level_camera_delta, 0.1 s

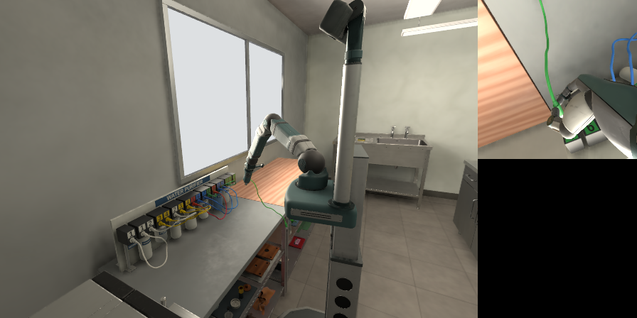R 41 562 1595, -6 39 92, -32 87 -38, 2, tips 18 35 106, 18 59 107, 6 45 63. Base. Camera 768, -1 25 97, 100 4 0

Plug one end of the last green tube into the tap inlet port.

R459517522501490496498t501512494i503487492m500500500 B500500500
